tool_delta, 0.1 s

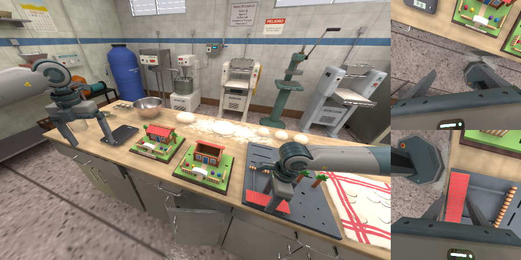R 300 552 276, 0 100 0, 32 0 95, 70. L -410 340 398, 0 100 0, 100 0 9, 128. Base. Camera 593, 0 58 82, 100 0 0

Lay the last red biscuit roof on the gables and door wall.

R500500500500500500477 L500500500500500500500 B500500500
